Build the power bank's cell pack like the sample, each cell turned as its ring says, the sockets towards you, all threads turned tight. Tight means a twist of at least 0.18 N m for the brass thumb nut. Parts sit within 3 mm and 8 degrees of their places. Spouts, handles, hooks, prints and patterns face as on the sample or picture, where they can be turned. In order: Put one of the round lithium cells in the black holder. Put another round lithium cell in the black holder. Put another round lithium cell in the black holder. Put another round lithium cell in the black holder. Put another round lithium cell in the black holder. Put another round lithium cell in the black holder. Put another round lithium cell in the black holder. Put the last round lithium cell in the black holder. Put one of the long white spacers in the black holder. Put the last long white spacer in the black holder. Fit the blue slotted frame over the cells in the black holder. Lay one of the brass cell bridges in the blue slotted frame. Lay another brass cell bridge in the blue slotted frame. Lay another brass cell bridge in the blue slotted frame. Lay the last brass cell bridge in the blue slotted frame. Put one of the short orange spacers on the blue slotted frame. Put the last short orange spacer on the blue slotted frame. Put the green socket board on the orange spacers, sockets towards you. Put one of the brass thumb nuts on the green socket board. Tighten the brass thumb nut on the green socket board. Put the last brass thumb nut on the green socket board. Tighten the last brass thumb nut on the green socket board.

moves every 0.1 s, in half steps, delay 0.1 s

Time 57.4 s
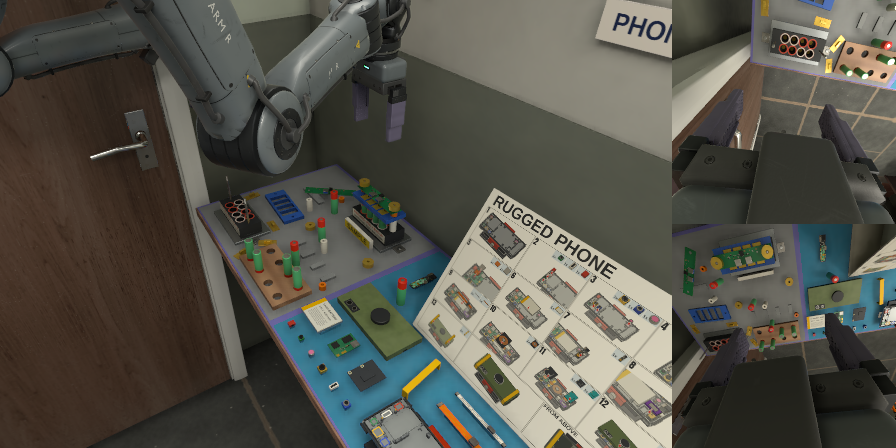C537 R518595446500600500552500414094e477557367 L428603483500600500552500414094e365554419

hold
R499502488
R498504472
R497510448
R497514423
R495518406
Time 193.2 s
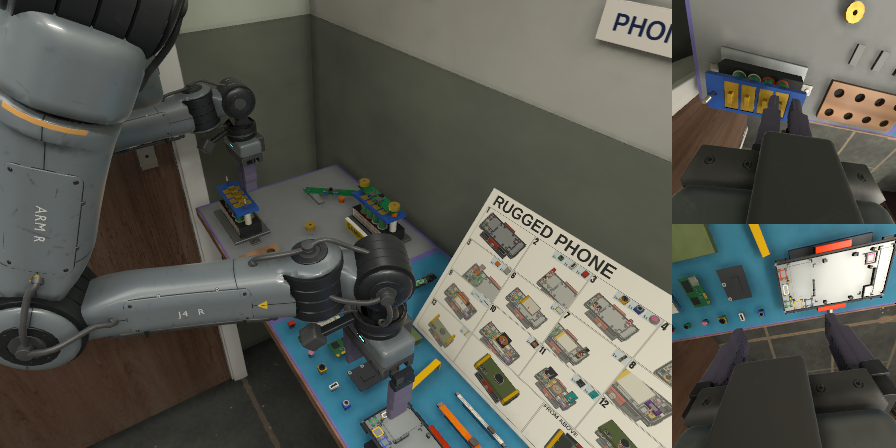C537 R513647346500600500552500414094e424590330 L449645477501600500558500418013e374593424

L564526535500466500500
L566526534500464500504
L566526534500464500500
L566526534500466500508
L566526534500466500500
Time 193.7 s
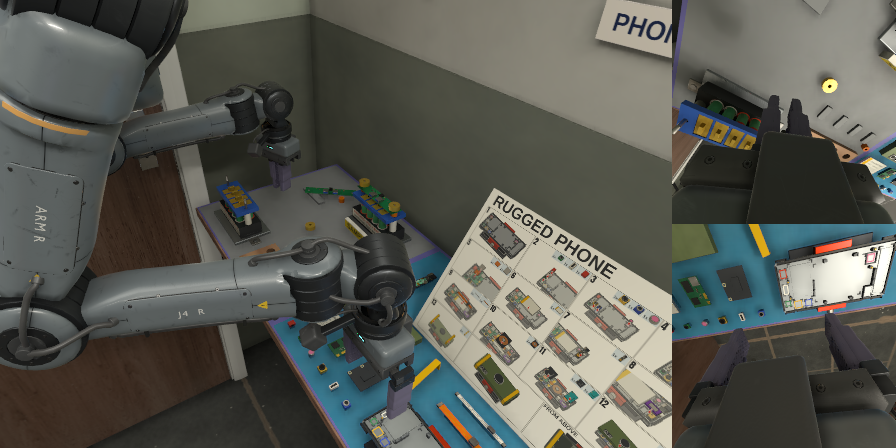C537 R513647346500600500552500414094e424590330 L468652487500600500582500442017e388598438

L566526534500464500503
L566526534500466500500
L566524534502466499504
L565524533500466497500
L565526533499466498500
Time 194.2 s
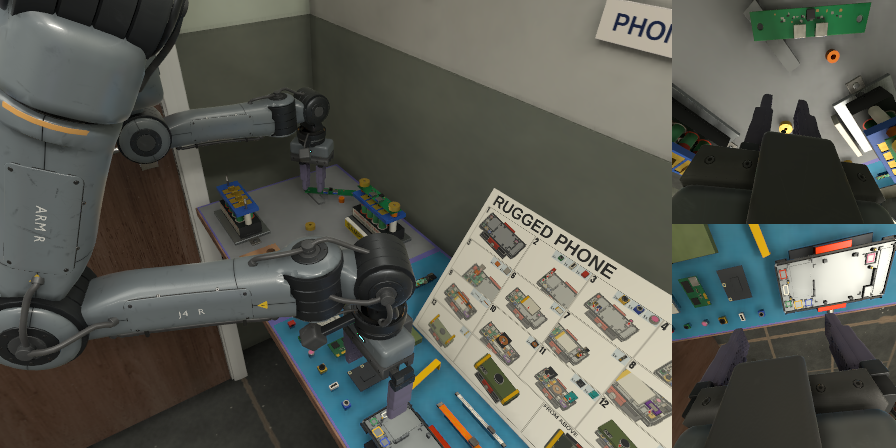C537 R513647346500600500552500414094e424590330 L486660496500600500596500473028e406598450

L564524531500466500500
L558520530502470499500
L542516522502478499500
L526512513500486500500
L512506506500492500500
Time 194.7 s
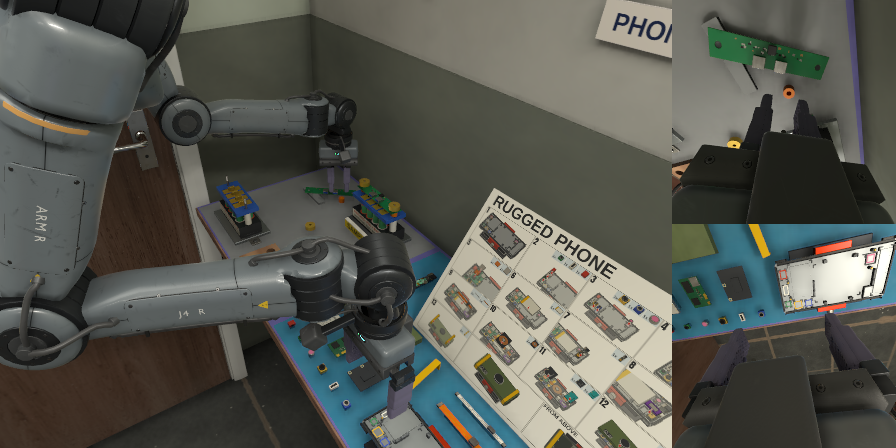C537 R513647346500600500552500414094e424590330 L501666504500600500600500500028e425592457

hold
L500500500
L500500500
L500502500
L498514501
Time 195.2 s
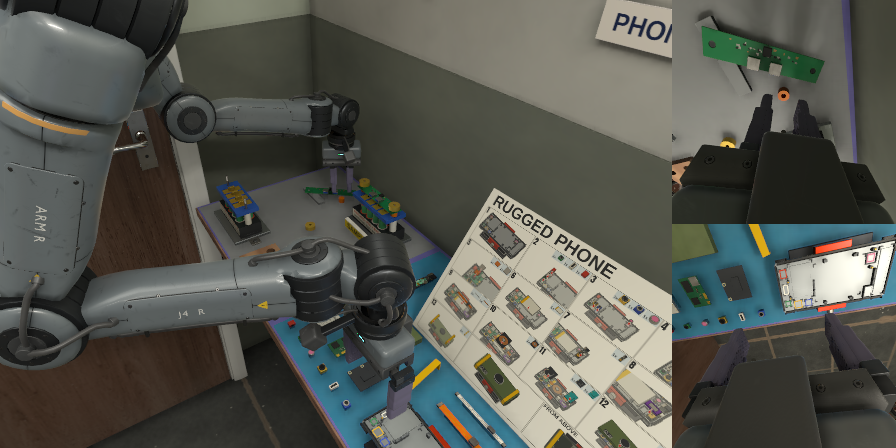C537 R513647346500600500552500414094e424590330 L502666504500600500600500502028e427591458

L498528501
L500532500
L502530499
L502518499
L500506500
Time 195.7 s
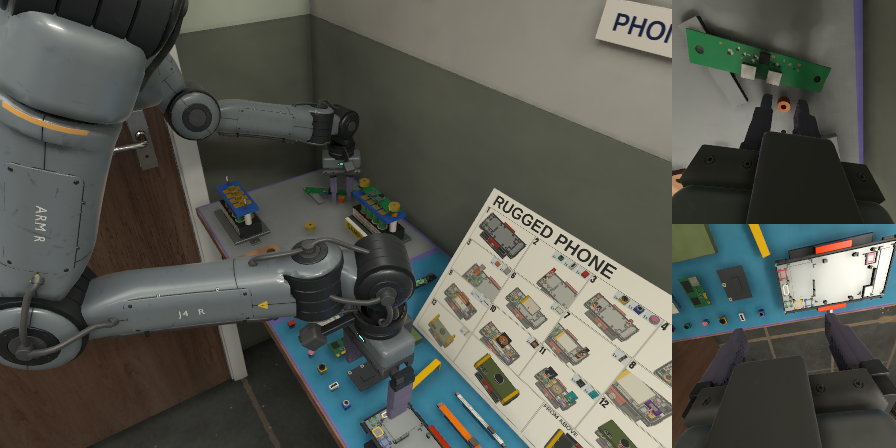C537 R513647346500600500552500414094e424590330 L502673504500600500600500502028e429590459

hold
L500500500500500500484
hold
hold
hold
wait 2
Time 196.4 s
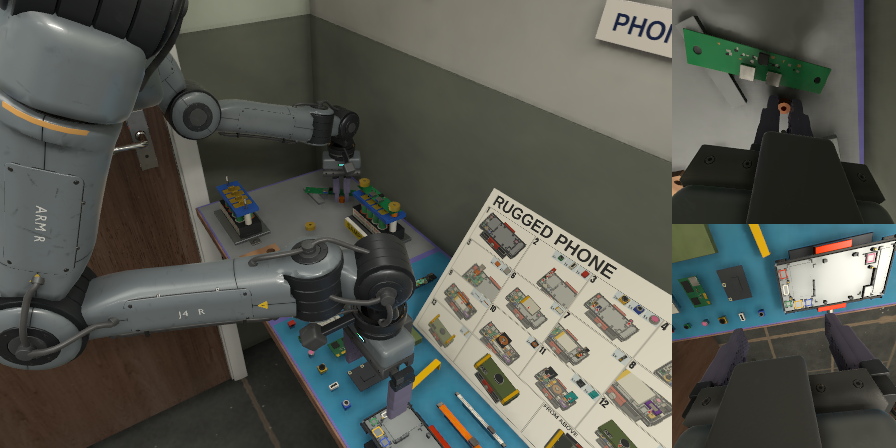C537 R513647346500600500552500414094e424590330 L502674505500600500600500502015e430590459

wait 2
L497484500
L493468500
L469460508500494500500
L442458514500488500500
L418462516500484500500
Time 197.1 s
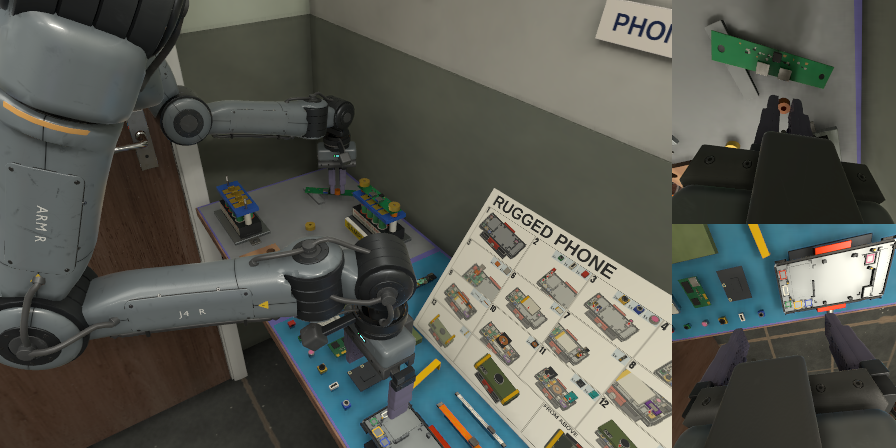C537 R513647346500600500552500414094e424590330 L497666506500600500600500505015e425592457

L409466513500482500500
L405468508500480500500
L403468505498480501500
L404468499498480501500
L407468493501480502500
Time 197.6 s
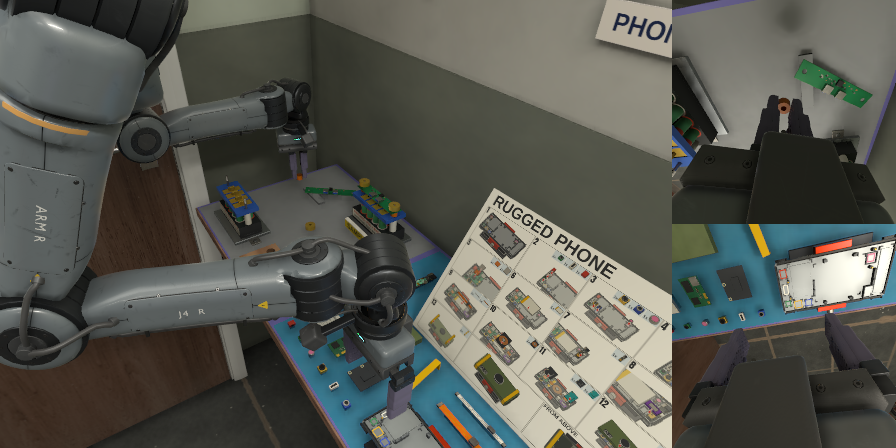C537 R513647346500600500552500414094e424590330 L472656508501600500597499523015e405598451

L406468485501480502500
L406466478498480501500
L410466470498480501500
L413470466500480500500e434488449
L419472464500482500500e439484445
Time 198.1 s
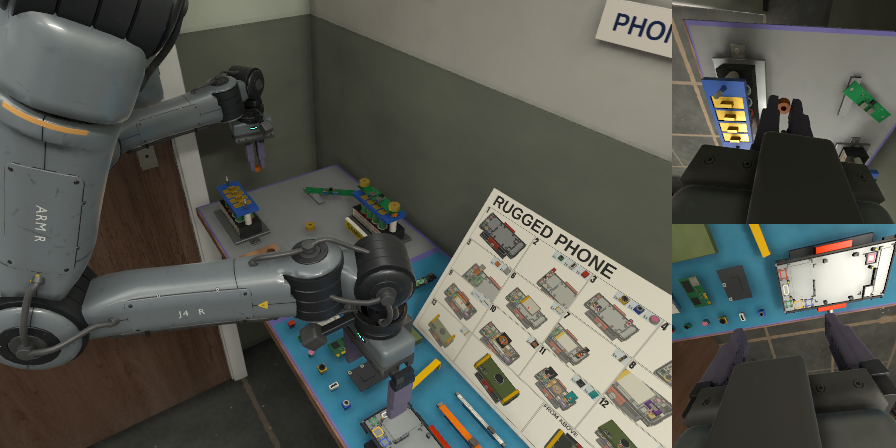C537 R513647346500600500552500414094e424590330 L446647502501600500591500541015e385598440

L427476463500484503500e445482450
L448486471500488503500e459484463
L466498480500492500500e476490473
L484502492e490496485
L496500498
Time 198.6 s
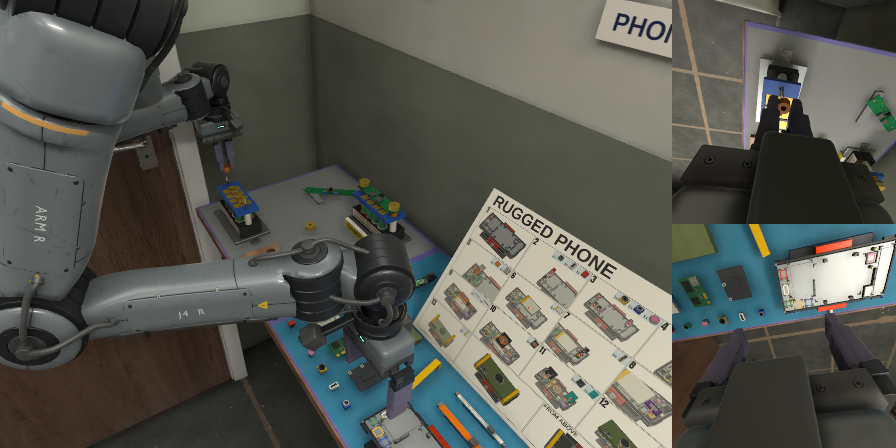C537 R513647346500600500552500414094e424590330 L431643494500600500586500552015e372593427

hold
hold
L499510498
L499516498
L499516498
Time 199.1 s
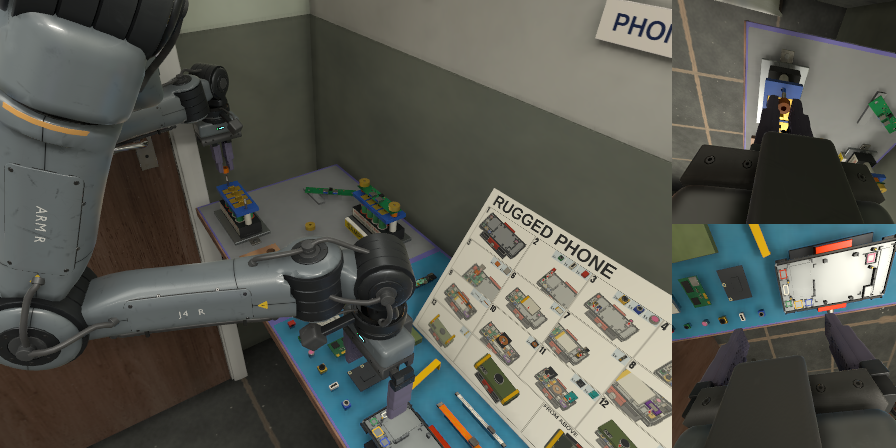C537 R513647346500600500552500414094e424590330 L430644494500600500586500552015e372593427

L500514500
L501512502
L500510500
L500506500
hold
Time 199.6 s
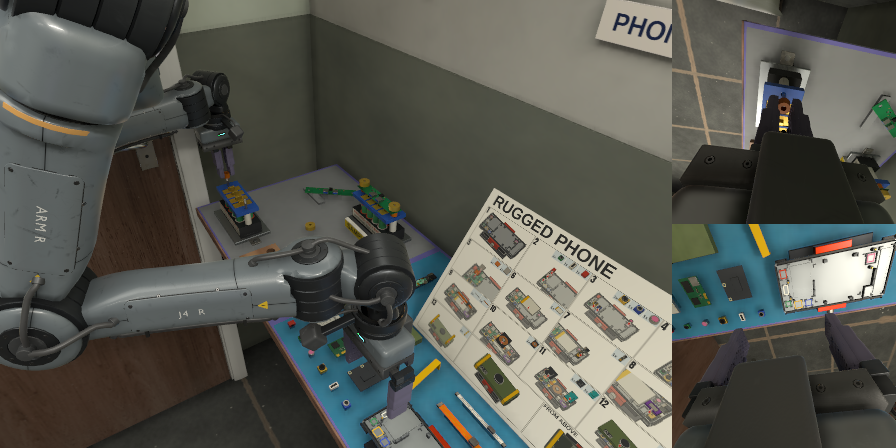C537 R513647346500600500552500414094e424590330 L430647494500600500586500552015e373593425

L500500500
hold
L500502500
L500512500
L500524500
L500526500
L500520500500500500507
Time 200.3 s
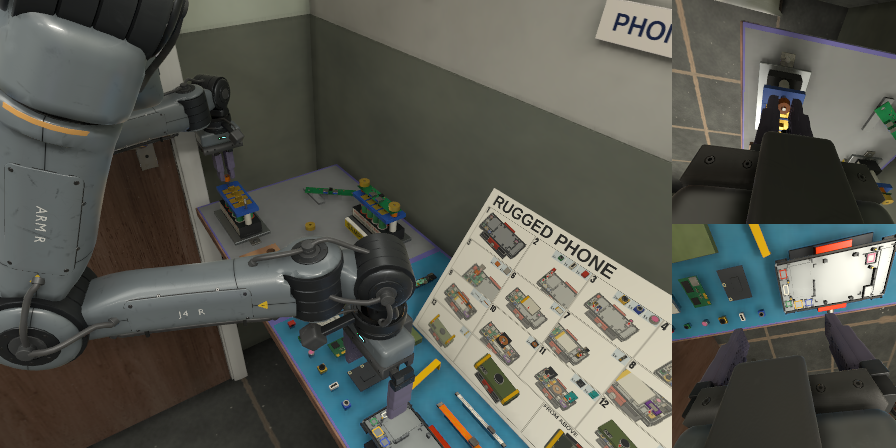C537 R513647346500600500552500414094e424590330 L430650494500600500586500552015e374594424

L500510500
hold
L500500500
hold
hold
L500484500
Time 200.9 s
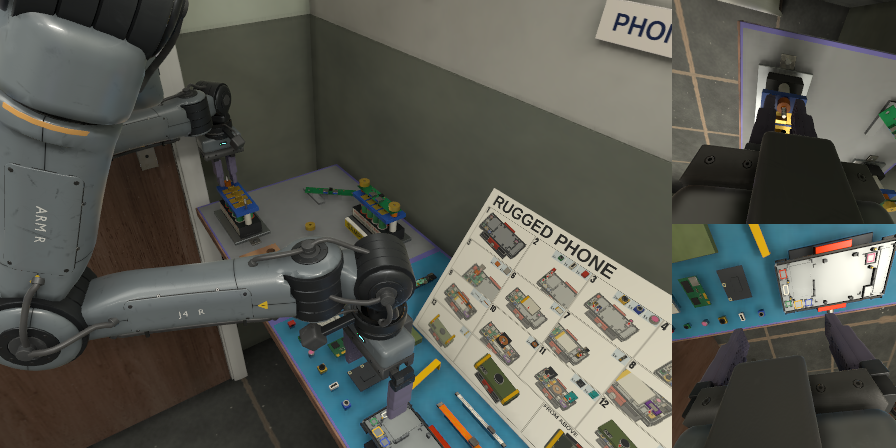C537 R513647346500600500552500414094e424590330 L430653494500600500586500552022e376594424

L502464496
L512450475
L524444451500500500503
L535452429
L542464417
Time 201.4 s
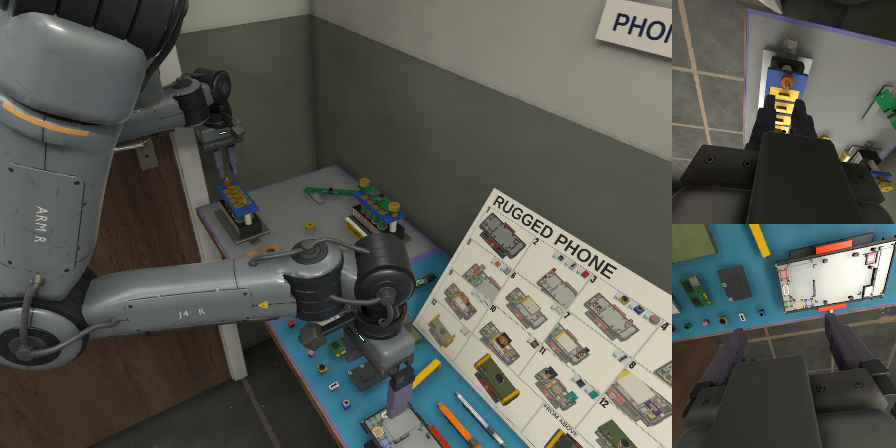C537 R513647346500600500552500414094e424590330 L433643488500600501586500552022e368592428

L546474409
L552484407
L556500409
L559514414
L563524416
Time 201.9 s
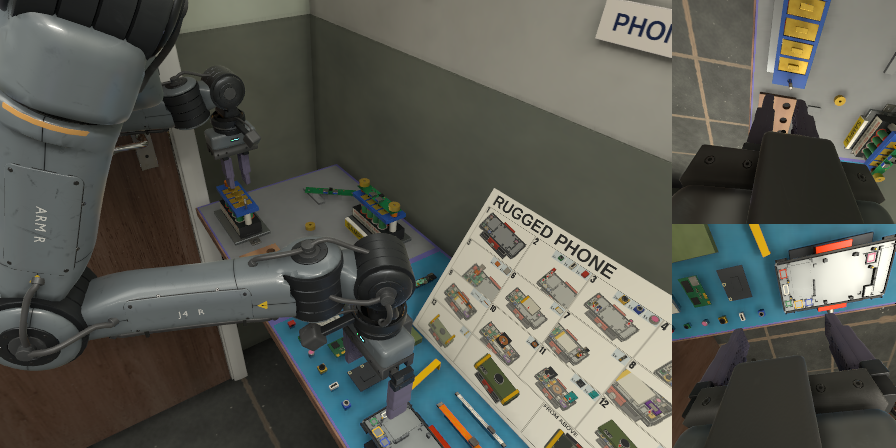C537 R513647346500600500552500414094e424590330 L446637464500600501586500552025e359590444

L568530420
L572534425
L574536428
L575542432
L577548439
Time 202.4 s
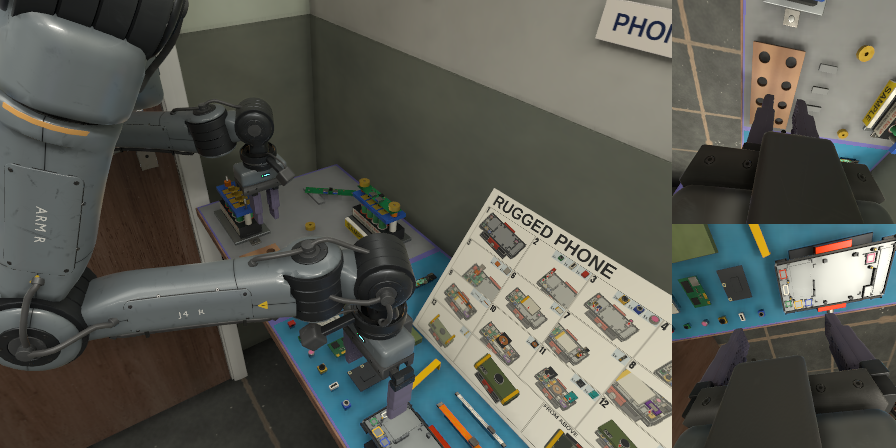C537 R513647346500600500552500414094e424590330 L464646442500600501586500552025e375596452

L576552444
L573556448
L569558452
L564552455
L547540467
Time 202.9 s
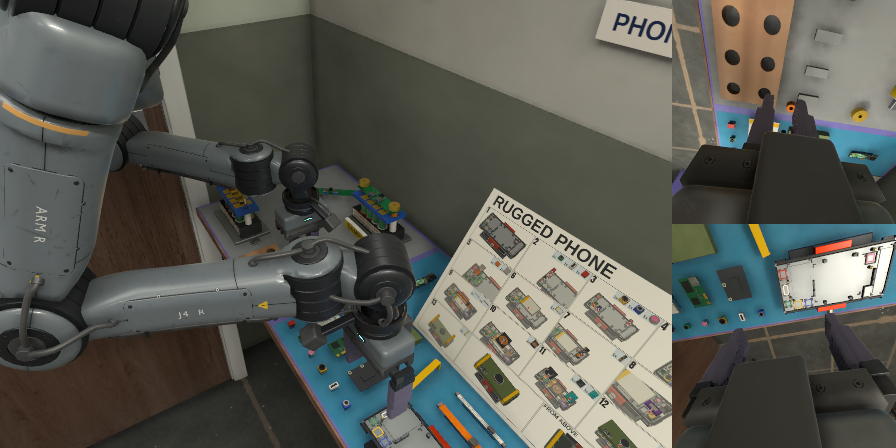C537 R513647346500600500552500414094e424590330 L485661427500600500586500552025e397599444

L531526478
L513512491
L503502498
L500500500
hold
